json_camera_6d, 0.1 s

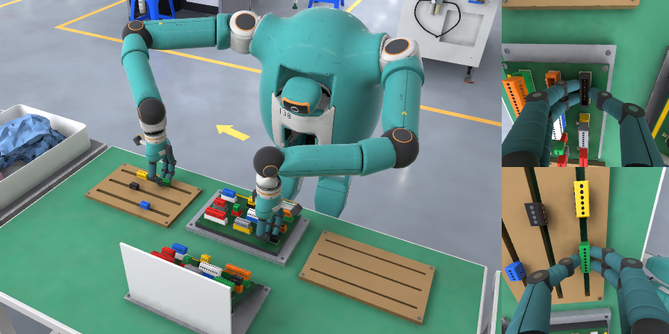R -263 36 1395, 1 79 62, 45 -56 70, 10, tips 0 -14 145, 12 13 146, -12 13 147. L 45 172 1190, 2 78 62, -48 55 -68, 9, tips 0 13 144, 12 -14 146, -12 -13 146. Base. Camera 880, 2 -81 -58
{"right": {"position": [-0.263, 0.036, 1.395], "rotation": [-0.895, -0.269, 0.356, 0.446, -0.556, 0.701], "gripper": 0.010, "thumb": [0.000, -0.014, 0.145], "index": [0.012, 0.013, 0.146], "middle": [-0.012, 0.013, 0.147]}, "left": {"position": [0.045, 0.172, 1.190], "rotation": [0.876, 0.291, -0.385, -0.482, 0.553, -0.680], "gripper": 0.009, "thumb": [0.000, 0.013, 0.144], "index": [0.012, -0.014, 0.146], "middle": [-0.012, -0.013, 0.146]}, "base": [0.000, 0.000, 0.000]}

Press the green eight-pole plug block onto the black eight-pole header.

{"right": {"position": [-0.263, 0.026, 1.387], "rotation": [-0.895, -0.269, 0.356, 0.446, -0.555, 0.702], "gripper": 0.000, "thumb": [0.000, 0.002, 0.138], "index": [0.012, 0.000, 0.141], "middle": [-0.012, -0.001, 0.141]}, "left": {"position": [0.045, 0.175, 1.193], "rotation": [0.876, 0.288, -0.386, -0.481, 0.561, -0.674], "gripper": 0.000, "thumb": [0.000, 0.006, 0.141], "index": [0.012, -0.008, 0.144], "middle": [-0.012, -0.006, 0.144]}, "base": [0.000, 0.000, 0.000]}
